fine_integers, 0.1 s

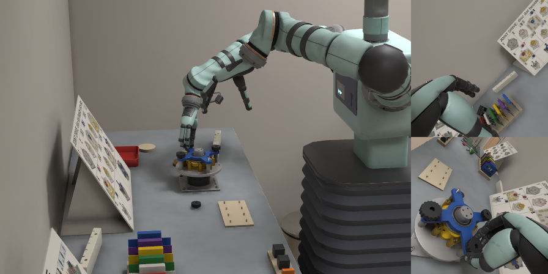R 472 -314 114, -1 -2 -100, 48 88 -2, 20, tips 14 24 104, 17 58 105, 3 55 105. L 436 240 405, 0 0 -100, -100 0 0, 81, tips 13 10 103, 18 -89 104, 3 -90 105. Base. Camera 646 1688 859, -11 -94 -34, -99 11 0
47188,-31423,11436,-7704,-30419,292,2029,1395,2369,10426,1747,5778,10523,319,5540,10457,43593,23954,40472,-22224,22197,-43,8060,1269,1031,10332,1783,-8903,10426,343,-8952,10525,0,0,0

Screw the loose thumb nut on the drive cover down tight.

47175,-31370,11515,-12806,-28704,108,469,1540,4611,9628,1650,4071,10022,344,4926,10282,43632,23951,40456,-22220,22189,-39,8060,1267,1031,10331,1784,-8903,10426,343,-8952,10525,-6,-17,-4
